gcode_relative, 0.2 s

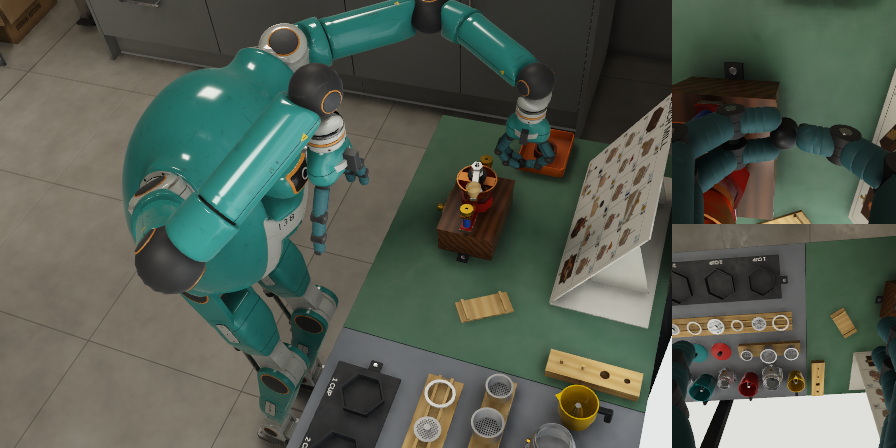R 375 -206 472, 1 0 -100, 0 100 0, 126, tips 0 -75 146, 12 74 147, -12 74 147. L 543 304 122, -7 0 -100, 100 1 -7, 8, tips 0 16 129, 12 -10 131, -12 -10 131. Base. Camera 789 -893 1352, -35 56 -75, 91 40 -12

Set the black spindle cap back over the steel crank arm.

T2 G91 G1 X-18.0 Y-25.4 Z36.4 A0.0 B0.0 C0.0 S0.0
